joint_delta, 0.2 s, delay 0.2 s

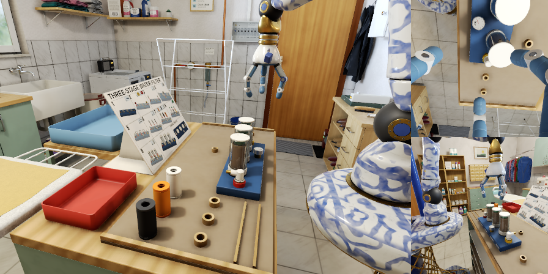R joints 25 6 -8 103 1 72 -10, 387 -209 266, -1 1 -100, 92 -40 -1, 86, tips 0 -56 147, 42 25 147, -42 25 147. Torso joints 558. Base. Camera 348 620 422, 25 -89 -37, -96 -28 2

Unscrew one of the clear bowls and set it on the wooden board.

R460591458478530430950485t500509500i495496500m505496500 B500500500
